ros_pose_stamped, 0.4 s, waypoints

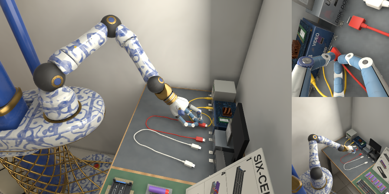R 640 -69 17, 68 -33 -65, -58 29 -76, 8, tips 0 -21 147, 7 -1 142, -8 -1 143. Base. Camera 392 -667 651, 4 79 -62, 100 -8 -4
pose: {position: {x: 0.6405, y: -0.0685, z: 0.0170}, orientation: {x: -0.479, y: 0.773, z: -0.353, w: 0.221}}
gripper: {position: 0.0078}
thumb: {thumb_x: 0.0000, thumb_y: -0.0208, thumb_z: 0.1466}
index: {index_x: 0.0067, index_y: -0.0009, index_z: 0.1419}
middle: {middle_x: -0.0082, middle_y: -0.0008, middle_z: 0.1428}
base: {forward: 0.0000, left: 0.0000, turn_left: 0.000}

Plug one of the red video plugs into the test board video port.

pose: {position: {x: 0.6412, y: -0.0833, z: 0.0362}, orientation: {x: -0.528, y: 0.740, z: -0.338, w: 0.243}}
gripper: {position: 0.0045}
thumb: {thumb_x: 0.0000, thumb_y: -0.0210, thumb_z: 0.1467}
index: {index_x: -0.0055, index_y: -0.0016, index_z: 0.1352}
middle: {middle_x: 0.0039, middle_y: -0.0012, middle_z: 0.1366}
